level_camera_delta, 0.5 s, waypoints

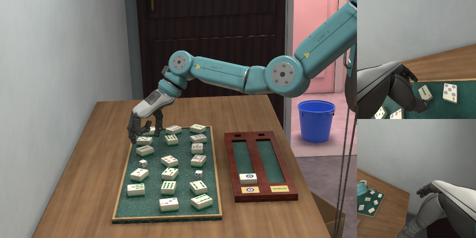R 151 33 1613, 0 100 0, -93 0 36, 96, tips 15 -12 123, 21 106 124, 4 106 125. L -118 558 1396, -11 98 17, 83 0 56, 38, tips 15 -10 124, 15 -82 126, 6 -43 74. Base. Camera 1424, -2 35 94, 100 5 0

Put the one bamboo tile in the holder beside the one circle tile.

R500500499 L497510501501500501495t500495500i500504500m500500499 B500500500
